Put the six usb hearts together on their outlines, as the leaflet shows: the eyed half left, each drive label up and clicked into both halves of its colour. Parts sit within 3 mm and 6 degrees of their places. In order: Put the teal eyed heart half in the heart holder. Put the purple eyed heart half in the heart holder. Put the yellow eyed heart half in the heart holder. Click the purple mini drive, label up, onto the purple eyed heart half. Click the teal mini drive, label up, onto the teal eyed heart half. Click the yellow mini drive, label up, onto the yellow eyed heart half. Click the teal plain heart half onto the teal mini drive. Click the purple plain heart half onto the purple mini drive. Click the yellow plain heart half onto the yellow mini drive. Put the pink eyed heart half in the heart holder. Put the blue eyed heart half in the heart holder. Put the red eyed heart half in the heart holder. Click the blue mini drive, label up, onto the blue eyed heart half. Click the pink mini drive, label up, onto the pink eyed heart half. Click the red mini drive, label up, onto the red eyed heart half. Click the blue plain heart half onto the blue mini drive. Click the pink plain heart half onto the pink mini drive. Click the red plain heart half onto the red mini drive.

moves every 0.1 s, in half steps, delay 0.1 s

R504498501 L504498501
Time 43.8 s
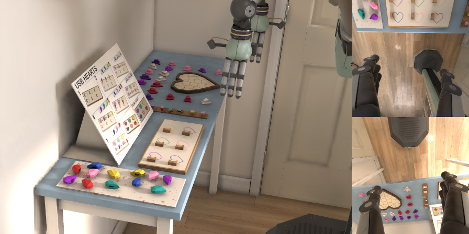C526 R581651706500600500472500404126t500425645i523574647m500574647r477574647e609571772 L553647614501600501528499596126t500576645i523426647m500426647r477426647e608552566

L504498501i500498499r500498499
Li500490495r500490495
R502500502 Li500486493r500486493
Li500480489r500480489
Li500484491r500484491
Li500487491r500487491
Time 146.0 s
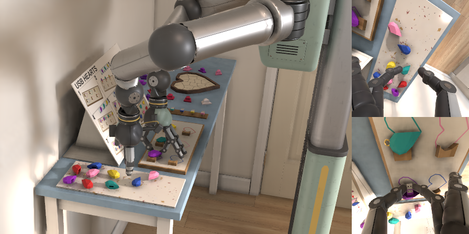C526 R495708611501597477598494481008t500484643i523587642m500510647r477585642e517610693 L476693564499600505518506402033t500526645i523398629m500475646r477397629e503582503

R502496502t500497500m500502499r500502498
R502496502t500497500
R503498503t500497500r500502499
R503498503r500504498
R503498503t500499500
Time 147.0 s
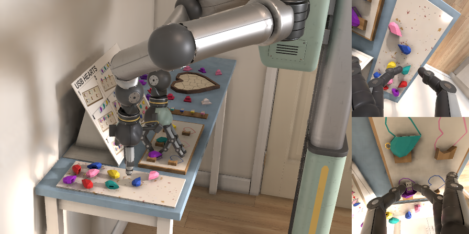C526 R495708612501597476598494481016t500481644i523584643m500514646r477587641e518610694 L476693565499600505518506402033t500526645i523398629m500475646r477397629e503582503

R502498502t500500501m500503500r500513490
Rt500501501i500514489
Rm500501500r500506495
Rt500498500i500509492m500503500r500504497
R502498502t500494500i500504497m500505500r500502498
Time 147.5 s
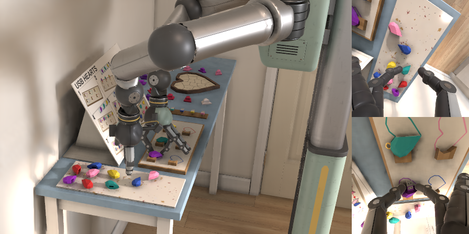C526 R495708612501597476598494481019t500480645i523600631m500518646r477600631e518610694 L476693565499600505518506402033t500526645i523398629m500475646r477397629e503582503

R502494502t500493500i500502498m500505500
R502482502t500495500r500502498
R502470502t500498500i500501499
R502454502
R503444503t500501500
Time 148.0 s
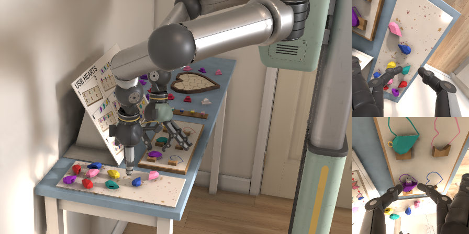C526 R495703612501597476598494481030t500475645i523603629m500523647r477600631e517608695 L476693565499600505518506402033t500526645i523398629m500475646r477397629e503582503

R502446502
R504460501
R502478502
hold
hold
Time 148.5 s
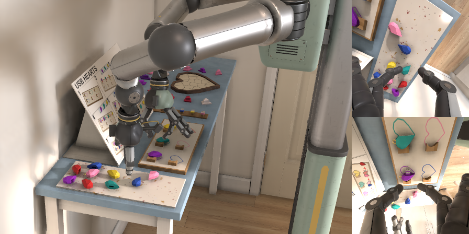C526 R495693612501597476598494481030t500475645i523602629m500523647r477601631e516603697 L476693565499600505518506402033t500526645i523398629m500475646r477397629e503582503

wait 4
Rt500497501m500503501
Rt500485505m500515504
Rt500470505m500533504
Rt500457501m500544500
Rt500460496m500538496
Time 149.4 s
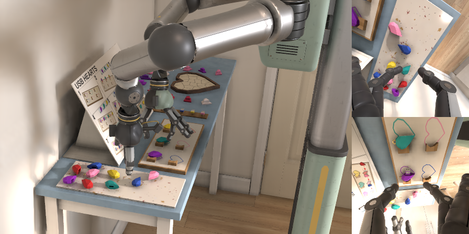C526 R495693612501597476598494481067t500459650i523602629m500543651r477601631e516603697 L476693565499600505518506402033t500526645i523398629m500475646r477397629e503582503

hold
hold
hold
hold
Rt500502499m500497500r500502498
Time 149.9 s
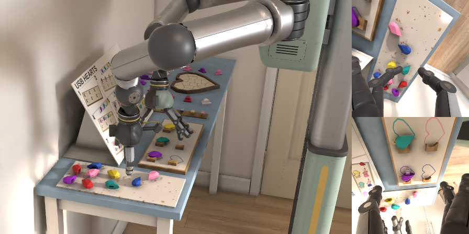C526 R495693612501597476598494481126t500426645i523602629m500574647r477601631e516603697 L476693565499600505518506402033t500526645i523398629m500475646r477397629e503582503

R502496502t500506500m500493500
Rt500509500m500490500
R502496502t500510500m500489500
R502496502t500509500m500489500
R502494502t500508500m500489500
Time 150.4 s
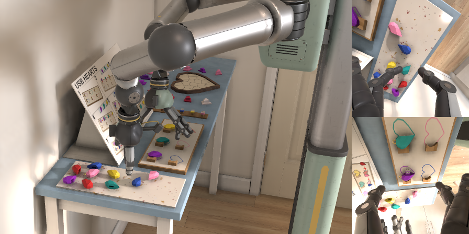C526 R495693612501597476598494481109t500435646i523602629m500562647r477600631e516602697 L476693565499600505518506402033t500526645i523398629m500475646r477397629e503582503

Rt500506500m500489500
R502496502t500506499m500489499
R502496502t500506499m500489498
Rt500507499m500489493
R502496502t500508500m500489490
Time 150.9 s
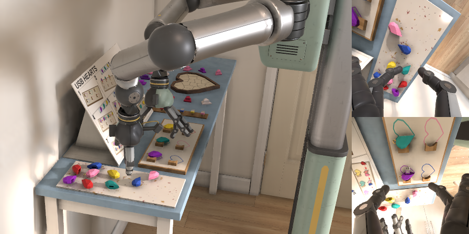C526 R495692612501597476598494481083t500445645i523602629m500545646r477600631e516602697 L476693565499600505518506402033t500526645i523398629m500475646r477397629e503582503

Rt500509500m500489486
R502496502t500509497m500490490
R502494500t500510494m500490494
Rt500509491m500489498
R502496502t500509488m500490499
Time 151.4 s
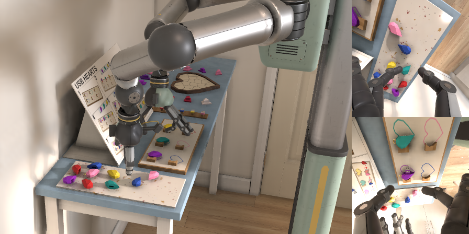C526 R495691612501597476598494481053t500457642i523602629m500528631r477600631e515602697 L476693565499600505518506402033t500526645i523398629m500475646r477397629e503582503

R502496502t500509489
R502496502t500510492m500495500
R502496502t500508496m500495500
R502496502t500507499
R502496502t500506500
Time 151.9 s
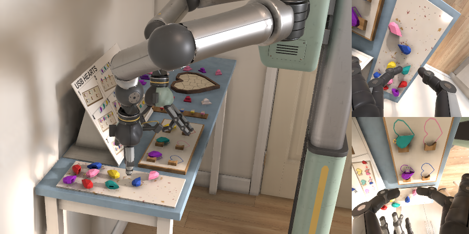C526 R495691612501597476598494481029t500471628i523602629m500518631r477600631e515601697 L476693565499600505518506402033t500526645i523398629m500475646r477397629e503582503

R502496502t500507501
R502494502t500505500
Rt500505500
R502496502t500505499
R502496502t500501499m500498499r500502498
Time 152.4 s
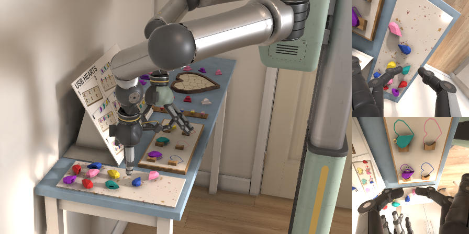C526 R495690612501597476598494481020t500478629i523602629m500517631r477600631e515601698 L476693565499600505518506402033t500526645i523398629m500475646r477397629e503582503

Rt500503498i500496503m500493497r500500499
Rt500502500i500500499m500501500r500502498
Rt500502499i500499500m500497499r500502498
Rt500501501i500503498m500504502r500504496
R502500502i500501500 L502496500e495492505
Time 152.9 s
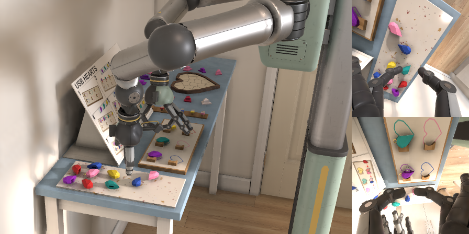C526 R495690612501597476598494481015t500481628i523601630m500514629r477598633e515601698 L476693565499600505518506402033t500526645i523398629m500475646r477397629e503582503

R502506500504502499500i500501499e494494485 L500494492
R501512496507504496500 L498488482
R499526488513504493500 L494484466
R501540485518506490500r500504496 L492482455
R498540482520508489500i500501500 L491478451
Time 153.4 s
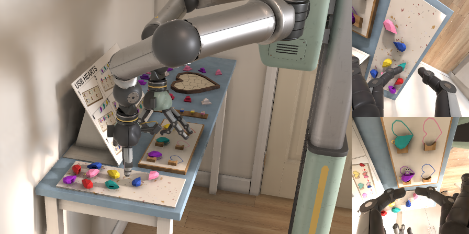C526 R495694611505598483597491478017t500482629i523602629m500517631r477598633e514601691 L474691559499600505518505402033t500526645i523398629m500475646r477397629e505580500

R499540486521508491500 L491480453
R500530490515506493500 L494484464
R501520496509504496500r500504496 L497488478
R502508500 L500492490
hold
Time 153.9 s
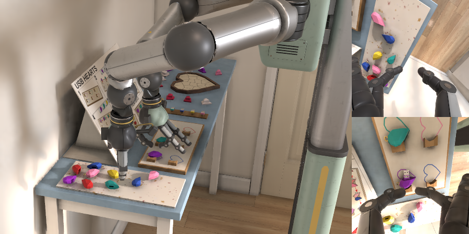C526 R494703608512599496595488471017t500482629i523603629m500517631r477598634e513604673 L472687548499600506518506402033t500526645i523398629m500475646r477397629e512578493

hold
Rr500504496
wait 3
Rr500504497
hold
hold
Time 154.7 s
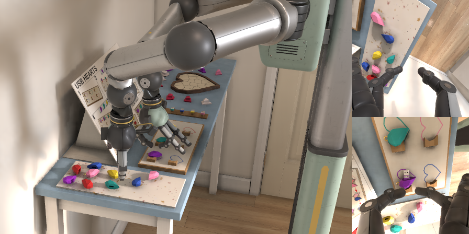C526 R494703608511599496595488471017t500482629i523603629m500517631r477598634e513604673 L472687548499600505518505402033t500526645i523398629m500475646r477397629e512578493

Rr500504496 L503498503
hold
Rr500504497
hold
hold
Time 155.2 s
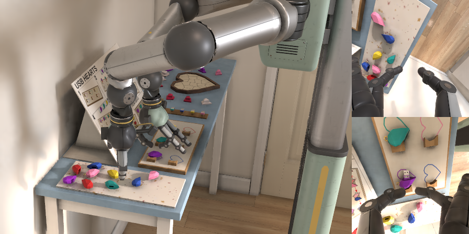C526 R494703608511599496595488471017t500482629i523603629m500517631r477600631e513604673 L472687549499600505518505402033t500526645i523398629m500475646r477397629e512578493

Rr500501499
hold
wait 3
R504504509496500501500
R506508517491502504500
R506514527487502507500
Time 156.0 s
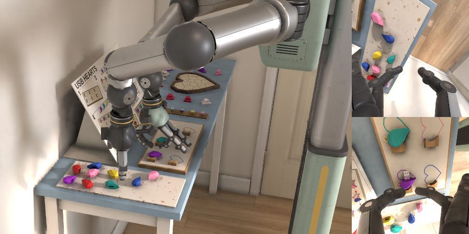C526 R494704609510599493595488470017t500482629i523603629m500517631r477602629e513605677 L472687548499600505518506402033t500526645i523398629m500475646r477397629e512578493

R508518533484504510500
R509522529486504509500
R509522521489502507500
R506520509
R503518503
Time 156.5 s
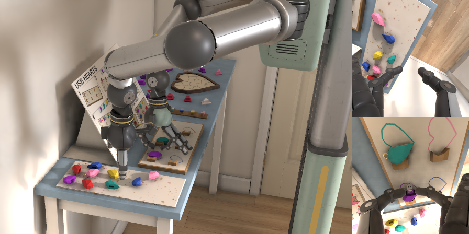C526 R495710615504598483595491469017t500482629i523603629m500517631r477602629e516609690 L472687549499600505518505402033t500526645i523398629m500475646r477397629e512578493

R500512500 L502498500
R502508502
R503502503498500500500
hold
R502498502
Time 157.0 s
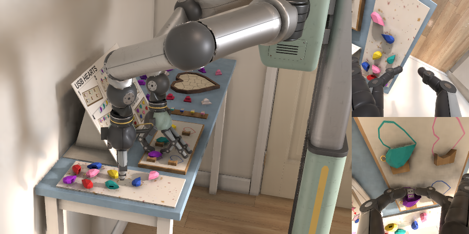C526 R495712615504598482595491469017t500482629i523603629m500517631r477602629e517611691 L472687549499600505518505402033t500526645i523398629m500475646r477397629e512578493

hold
hold
hold
hold
R504498501
Rt500502500m500498500
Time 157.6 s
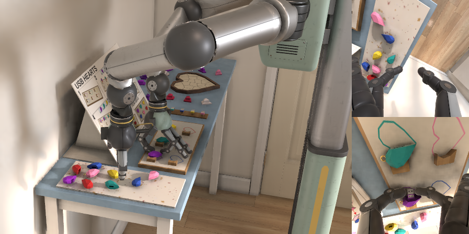C526 R495712615504598482595491470017t500482629i523603629m500517631r477602629e517611691 L472687549499600505518505402033t500526645i523398629m500475646r477397629e512578493

Rt500505500m500495500
hold
Rt500504500m500495500
Rt500504500m500495500
Rm500495500
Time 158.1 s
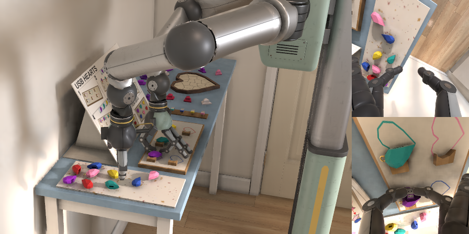C526 R495712615504598482595491470009t500486629i523603629m500512631r477602629e517611691 L472687549499600505518505402033t500526645i523398629m500475646r477397629e512578493

Rt500504500m500495500
Rt500500499i500499501m500497498
Rt500502497i500496503m500494495r500495504
Rt500503497i500493506m500493495r500494505
Rt500505497m500492496r500494505
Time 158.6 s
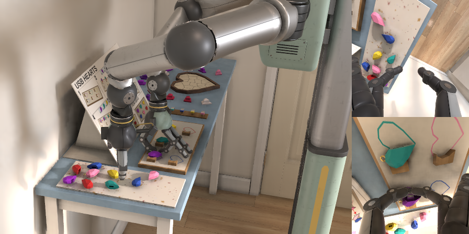C526 R495712615504598482595491470006t500486630i523602630m500510631r477602630e517611691 L472687549499600505518505402033t500526645i523398629m500475646r477397629e512578493

Ri500494505r500494505
Ri500494505r500494505
Ri500493505r500493505
Rr500493505
hold
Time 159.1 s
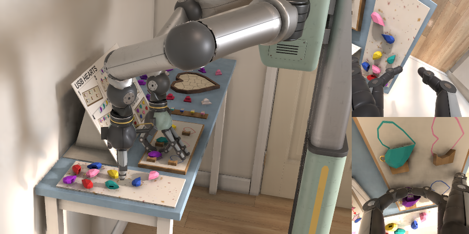C526 R495712615504598482595491470006t500486629i523592638m500510631r477593638e517611691 L472687549499600505518505402033t500526645i523398629m500475646r477397629e512578493

Rr500496502
hold
hold
Rr500496502
Rr500495503
hold
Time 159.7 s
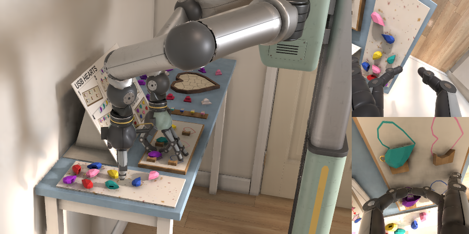C526 R496712615504598482595491470006t500486629i523589640m500510631r477585642e517611691 L472687549499600505518505402033t500526645i523398629m500475646r477397629e512578493

hold
hold
R502498502510500498500
R502496502517500494500
R502496500523500493500
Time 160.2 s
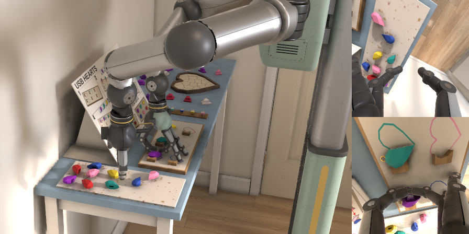C526 R496712615506599487595490469006t500486629i523588641m500510631r477581644e516610689 L472687549499600505518505402033t500526645i523398629m500475646r477397629e512578493

R502494498527500492500
R502492498529498491500
R502494500529498491500e494478403
R502496498519498494500
R501496496510496498500e500486455
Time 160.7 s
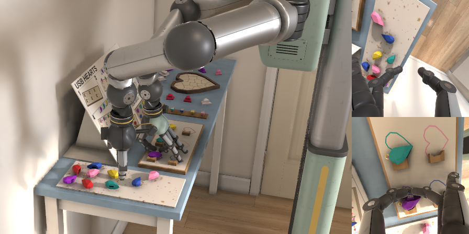C526 R495711615514598511594490468006t500486629i523586642m500510631r477581644e514606667 L472687549499600505518505402033t500526645i523398629m500475646r477397629e512578493

R502498498504494499500
R502498498
R501498496500496502500
R501500494500496502500
R501500494500496500500
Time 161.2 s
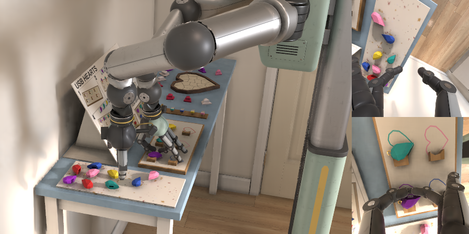C526 R495711613514598514595491472006t500486629i523586642m500510631r477581644e514604661 L472687549499600505518505402033t500526645i523398629m500475646r477397629e512578493

R501500494
hold
hold
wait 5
R502498502500500500500
hold
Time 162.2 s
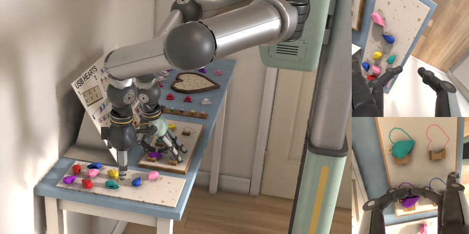C526 R495711613514598514596490474006t500486629i523586642m500510631r477581644e514604659 L472687549499600505518505402033t500526645i523398629m500475646r477397629e512578493

hold
hold
R502498502500500500500
hold
hold
hold
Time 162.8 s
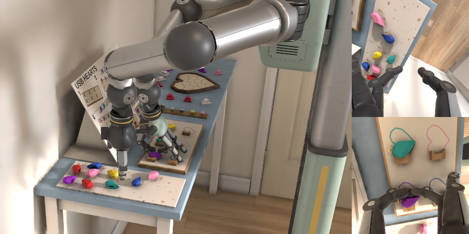C526 R495711613514598515596490474006t500486629i523586642m500510631r477581644e514604659 L472687549499600505518505402033t500526645i523398629m500475646r477397629e512578493

Rt500503499i500502499m500494497
R502498500500502502500t500501500i500501500m500498499
Rt500499500m500501500
R502500500
R502500500t500498500m500502500
Rt500498500m500502500
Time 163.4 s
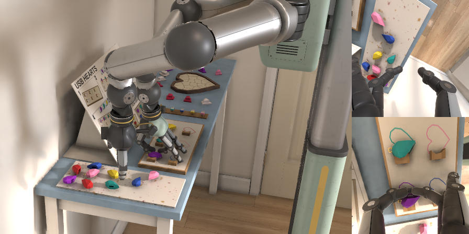C526 R495711613514598515596490474007t500486629i523585642m500511631r477582644e514604659 L472687549499600505518505402033t500526645i523398629m500475646r477397629e512578493

Rt500496500i500502499m500504500r500501499
Ri500508495m500505500r500506497
Ri500512491m500504499r500514491
Ri500509494r500514490
Ri500511491r500509493
Ri500509492
